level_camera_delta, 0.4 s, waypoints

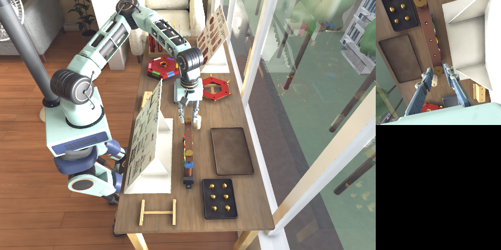R 16 715 664, 0 100 0, -100 0 -6, 35. Base. Camera 921, 2 75 66, 100 -2 0

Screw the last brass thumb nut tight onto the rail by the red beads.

R500499500500403500500 B500500500
